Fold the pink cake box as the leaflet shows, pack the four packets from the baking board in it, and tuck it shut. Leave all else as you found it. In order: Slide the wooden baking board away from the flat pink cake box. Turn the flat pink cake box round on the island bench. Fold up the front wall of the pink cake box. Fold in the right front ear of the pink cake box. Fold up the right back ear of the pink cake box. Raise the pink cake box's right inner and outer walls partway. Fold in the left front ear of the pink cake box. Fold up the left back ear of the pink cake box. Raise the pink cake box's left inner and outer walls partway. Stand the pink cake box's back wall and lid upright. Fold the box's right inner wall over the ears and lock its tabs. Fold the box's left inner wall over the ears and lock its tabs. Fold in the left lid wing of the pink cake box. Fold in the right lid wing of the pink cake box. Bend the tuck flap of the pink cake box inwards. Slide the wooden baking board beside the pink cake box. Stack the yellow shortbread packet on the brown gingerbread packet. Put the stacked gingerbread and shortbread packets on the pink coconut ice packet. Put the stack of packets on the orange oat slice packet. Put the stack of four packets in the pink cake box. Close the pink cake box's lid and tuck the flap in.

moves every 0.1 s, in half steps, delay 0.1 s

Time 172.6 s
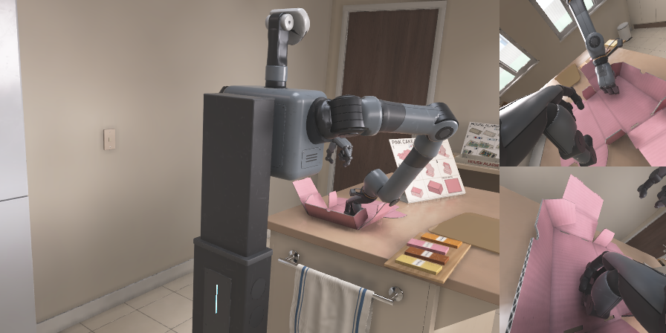C513 R607641657499600501475499597000t514547602i524544604m506543569r487541562e639533574 L598594706500600500425500566040t517491616i527413619m506455590r487460567e501553694

Rt504500503i500501502 Lt500522506m500442535
Lm500456516
Li500497500m500474502
Rt504499502 Lt500502500i500497499m500488499
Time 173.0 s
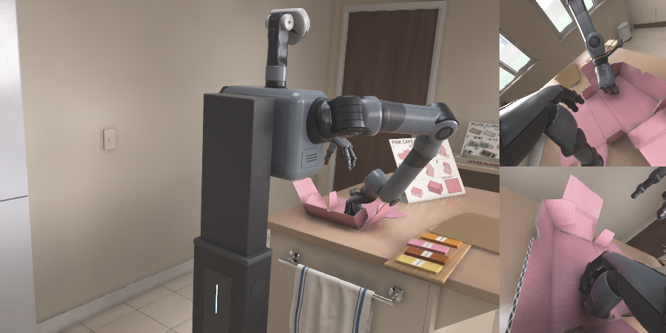C513 R607641657499600501475499597000t514547602i524544604m506543570r487541562e639533574 L598594706500600500425500566096t517512622i529396624m506400625r487460567e501553694

Rt503499502i500501502
Rt504500502
Rt504502501i500499500 L507504505i500499500m500499500
R508536491m500500499 Lt500499500i500502501m500502500
R508520493497500500500i500498500 L505518506498502501500t500494502i499513502m500508500
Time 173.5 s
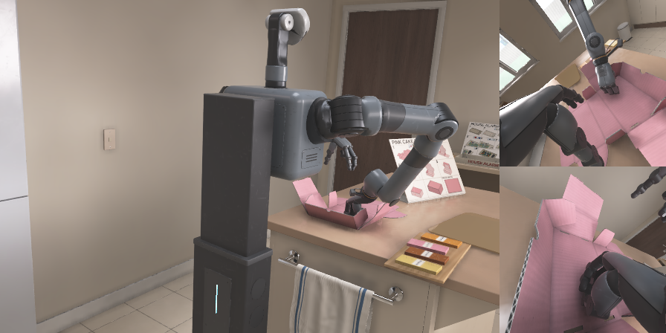C513 R607641657499600501475498597000t514547602i524544603m506543570r487541562e639534574 L598594706500600500425500566096t517513622i529394623m506393624r487460567e501553694

R504500499t505504501i500497500 L504536507498506501500t500488501i498516501m500513500
R494488508t504497504i500503503 L502546506500510500500t500486501i499513500m500513500
R477484520499502498500t504494504i501506504m500500502r500500502 L500544503500510500500t500489500i499511500m500513500e506506495
R470490521499502498500t504495503m500500504r500500503 L494542500500508500500t500489500i499512500m500512500
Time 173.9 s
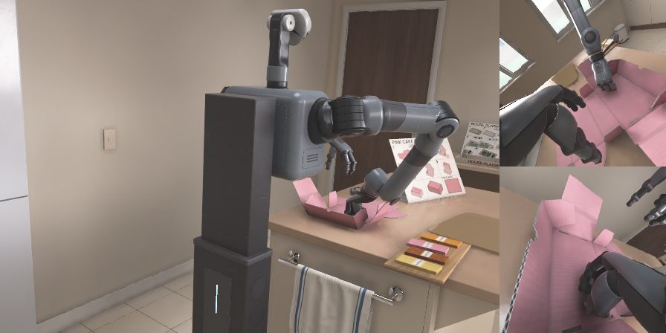C513 R607640658499600500475499597000t513547604i524545606m506543569r487541562e639531575 L599600707499600499428500569077t517502624i528410625m506405624r487460567e502555693

R470502518m500500504r500500504 L493540501502508499500t500488500i499512500m500512500
R481506511499500498500m500500503 L494530502500506500500t500489500i499512500m500512500
Rm500500502 Lt500490500i500505500m500511500
Rr500500501 Lt500490500i500504500m500505500
